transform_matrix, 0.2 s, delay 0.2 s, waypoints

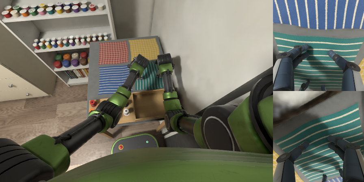R 594 -286 25, 0 0 -100, -93 38 0, 50, tips 0 -34 146, 12 33 147, -12 33 147. L 610 -131 25, 0 0 -100, 99 -11 0, 50, tips 0 34 146, 12 -33 147, -12 -33 147. Base. Camera 95 -13 808, 43 -8 -90, -18 -98 0
right matrix: -0.376 -0.927 -0.001 0.594 -0.927 0.376 0.000 -0.286 0.000 0.001 -1.000 0.025; gripper: 0.050; thumb: 0.000 -0.034 0.146; index: 0.012 0.033 0.147; middle: -0.012 0.033 0.147
left matrix: 0.106 0.994 -0.002 0.610 0.994 -0.106 -0.003 -0.131 -0.003 -0.001 -1.000 0.025; gripper: 0.050; thumb: 0.000 0.034 0.146; index: 0.012 -0.033 0.147; middle: -0.012 -0.033 0.147
base: 0.000 0.000 0.000

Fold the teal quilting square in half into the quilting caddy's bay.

right matrix: -0.376 -0.927 0.000 0.594 -0.927 0.376 0.000 -0.286 0.000 0.000 -1.000 0.019; index: 0.012 0.034 0.147; middle: -0.012 0.034 0.147
left matrix: 0.106 0.994 0.002 0.610 0.994 -0.106 0.004 -0.131 0.005 0.001 -1.000 0.019
